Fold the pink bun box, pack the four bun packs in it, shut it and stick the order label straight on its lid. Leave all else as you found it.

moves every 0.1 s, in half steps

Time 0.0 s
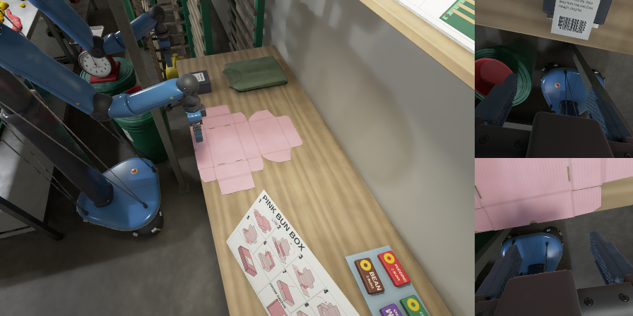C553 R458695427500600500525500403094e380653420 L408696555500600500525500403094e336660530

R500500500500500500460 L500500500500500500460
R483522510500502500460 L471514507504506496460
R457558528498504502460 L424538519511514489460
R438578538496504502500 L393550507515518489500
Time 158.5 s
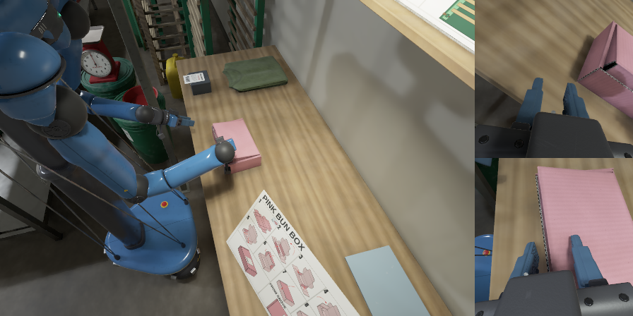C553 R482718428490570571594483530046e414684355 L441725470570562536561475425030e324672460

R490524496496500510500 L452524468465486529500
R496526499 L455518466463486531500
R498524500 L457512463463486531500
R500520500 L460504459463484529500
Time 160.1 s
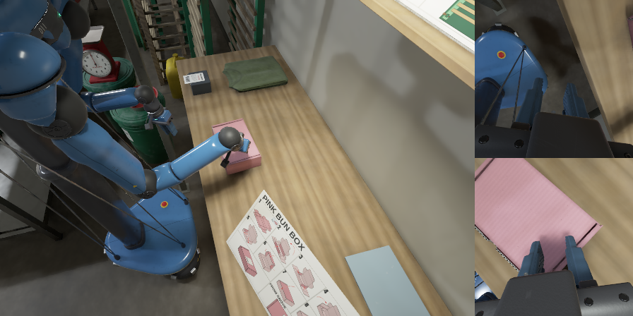C553 R505712419520586547592500461032e422683359 L422723451526597499589476462030e327674455

R534498475489566508500
R526500478491566509500
R517500482493566509500
R508498487494566509500
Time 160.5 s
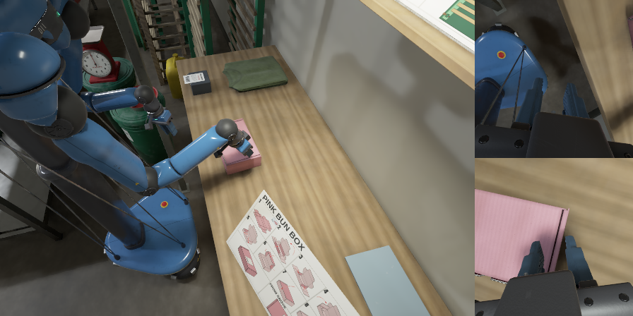C553 R510712414533590527561501421032e423682361 L422723451526597499589476462030e327674455

R503492494495566505500
R500488500496560501500
R500492500498536502500
hold
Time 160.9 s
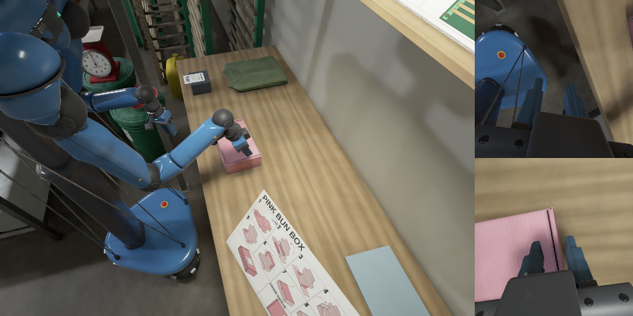C553 R510710414539591513531500405032e424681364 L422723451526597499589476462030e327674455

hold
hold
B498502501
B494507505
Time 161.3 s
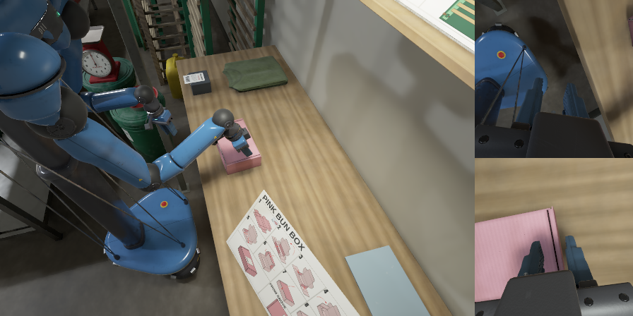C553 R510710414538592513531500405032e424681364 L422723451526597499589476462030e327674455

B488513509
B483520513
R491496505498500498500 B478525517
R493496505 B474530521
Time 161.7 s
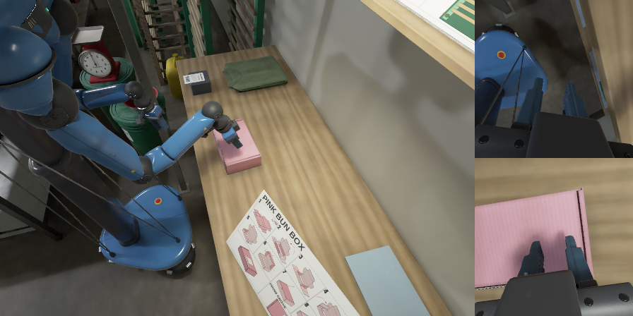C553 R497710427538591514535500406032e416681372 L408723460526597501591476467030e315674459

B471532523
B469534523
B469534524
B471532523
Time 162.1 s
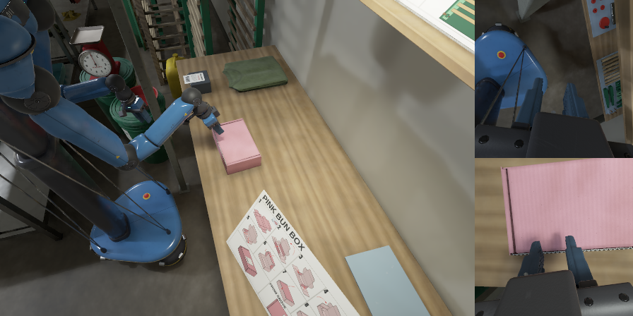C553 R477710447537591517542500409032e400681385 L385723473526597502593476474030e293674464

B473530521
B476527519
B480522516
B485516512
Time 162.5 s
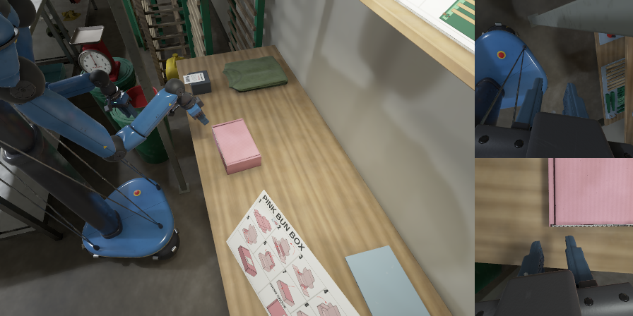C553 R460710460536591519547499412032e386681395 L367723481526597504595475479030e275674468

B491510507
hold
hold
hold
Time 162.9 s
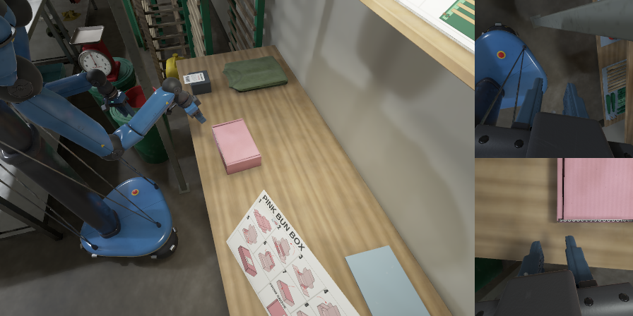C553 R458710461536591519548500412032e383681397 L365723482526597504595476479030e271674468

hold
hold
hold
hold
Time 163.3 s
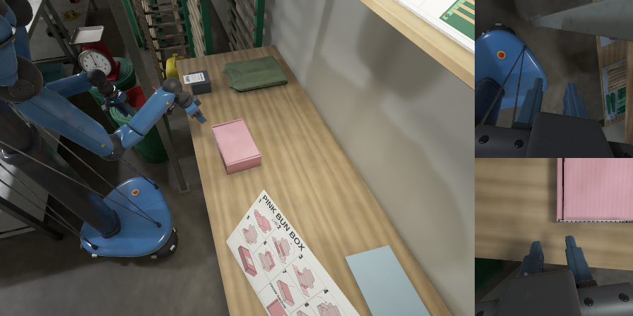C553 R458710461536591519548500412032e383681397 L365723482526597504595476479030e272674468

hold
hold
R532500482500508500500 L497490545504496508500
R560500464503516499500 L488480593507492515500
